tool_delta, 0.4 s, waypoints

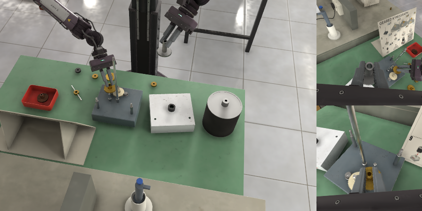R -178 1128 961, 32 64 -70, -91 0 -42, 13. L 58 816 900, -55 64 -53, -69 0 72, 17. Base. Camera 2025, 3 80 60, 100 -4 0

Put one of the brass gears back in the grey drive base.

R478500518500500500487 L500500500500500500483 B500500500
